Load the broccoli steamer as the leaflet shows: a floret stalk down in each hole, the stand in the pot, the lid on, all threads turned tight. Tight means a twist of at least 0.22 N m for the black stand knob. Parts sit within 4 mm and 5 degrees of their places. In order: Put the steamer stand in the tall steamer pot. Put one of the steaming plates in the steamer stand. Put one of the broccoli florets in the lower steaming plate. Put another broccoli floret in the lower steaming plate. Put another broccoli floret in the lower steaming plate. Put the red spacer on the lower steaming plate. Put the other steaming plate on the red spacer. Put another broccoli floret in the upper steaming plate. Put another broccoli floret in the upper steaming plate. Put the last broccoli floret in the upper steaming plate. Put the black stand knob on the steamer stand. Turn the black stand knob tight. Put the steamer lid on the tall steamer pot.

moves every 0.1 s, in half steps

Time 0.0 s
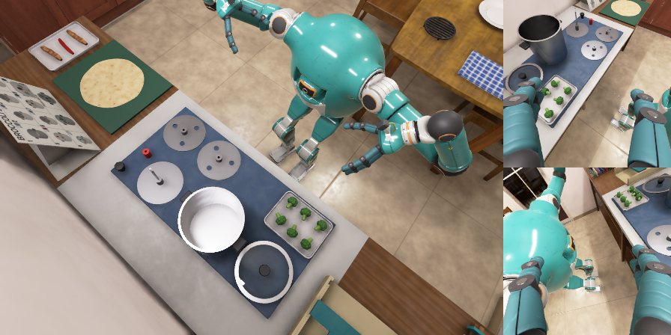C566 R507674453565556449426530439126t500425646i512574647m488574647e469697532 L578675343427568509515503599126t500575645i512426647m488426647e669693342

hold
R500494500e497500492 L500494500
R502480502e492500477 L502478502e498484500
R504462502498500502500e490492467 L504460502498500502500e500468502
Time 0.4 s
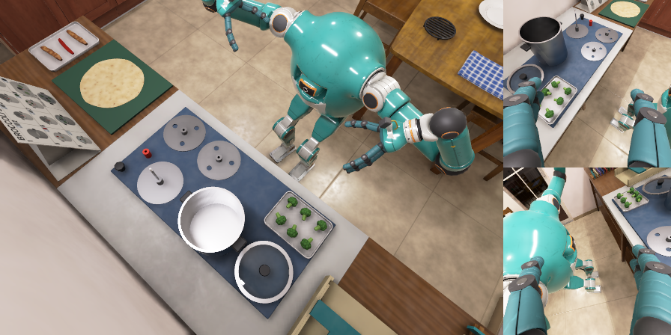C566 R507671453565556449426530439126t500425646i512574647m488574647e469697530 L579672344427568509515503599126t500575645i512426647m488426647e669691342

R504448502e493478465 L504448502e504452504
R504440502e495466466 L502440502e505440508
R502446502500500502500e498464472 L502444502500500502500e507442509
R500458502e503470482 L502456502e511450511
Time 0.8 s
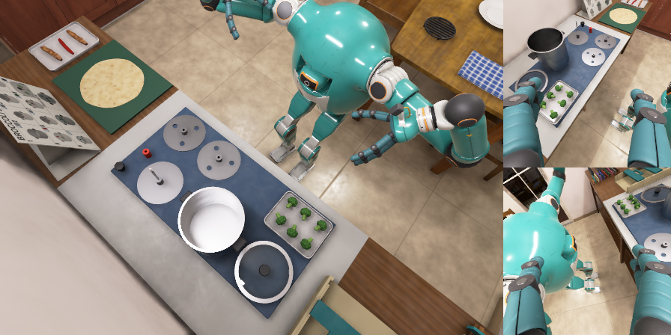C566 R508659454564556448426528439126t500425646i512574647m488574647e467691523 L579659344426567509515504599126t500575645i512426647m488426647e670679343

R500460500e507472484 L502460500e511452511
R500462500e511472485 L500462500e513448513
R498464498e515472485 L498464498e517444517
R496476496502500498500e519482487 L496478496500500498500e521446520
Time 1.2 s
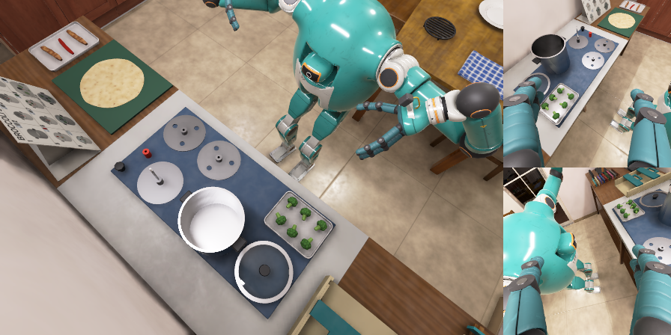C566 R508650454564556448426528439126t500425646i512574647m488574647e470684520 L579651344426567509515504599126t500575645i512426647m488426647e673668346

R494496494502500496500e513500485 L494498494502500496500e511468511
R494506494e505510488 L492510493e502492502
R494506496502500498500 Le498506498
hold
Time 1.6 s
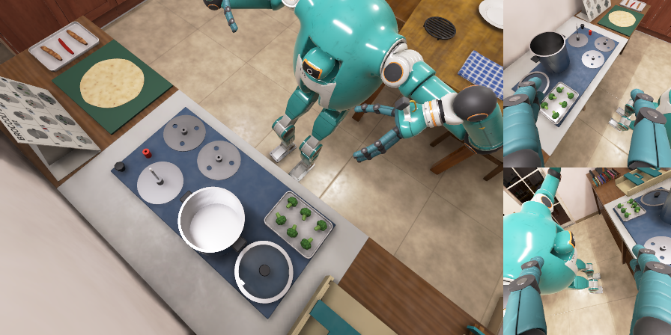C566 R506651453566556449427530439126t500425646i512574647m488574647e471685517 L578653343427568510516503599126t500575645i512426647m488426647e674664347

hold
hold
B504500505
B513501517
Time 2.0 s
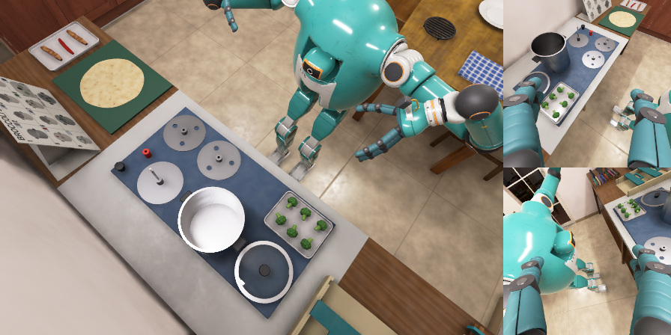C566 R506651452566556450427530438126t500425646i512574647m488574647e471684517 L579652343427568509514503599126t500575645i512426647m488426647e674664347

B525502532
B536503546
B546504558
L498500496 B552505566
